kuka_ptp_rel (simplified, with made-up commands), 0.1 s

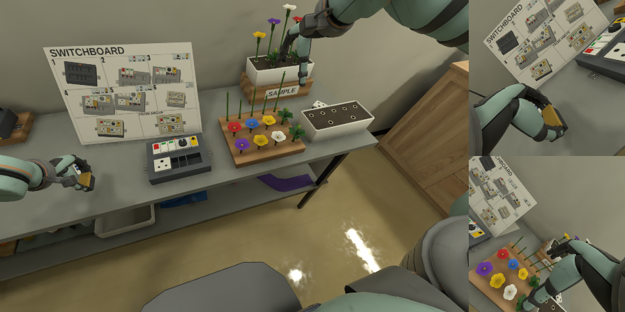R joints 84 88 -51 119 -128 95 -155, 487 -277 326, 0 0 -100, 100 0 0, 81, tips 13 -10 103, 18 89 104, 3 90 105. L joints 91 78 -107 118 53 -47 101, 502 261 78, 0 -8 -100, -100 2 0, 40, tips 13 -12 104, 17 -64 105, 3 -64 105. Torso joints 236. Base. Camera 138 -24 551, 56 -21 -80, -30 -95 4

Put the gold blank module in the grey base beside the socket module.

R: PTP_REL {A1 -0.26, A2 -0.02, A3 -0.06, A4 0.10, A5 -0.08, A6 -0.22, A7 0.18}
L: PTP_REL {A1 0.28, A2 -3.48, A3 0.89, A4 -0.13, A5 0.29, A6 -2.60, A7 4.04}
L: GRIP(25.2)
SET_torso({t1 1.4})
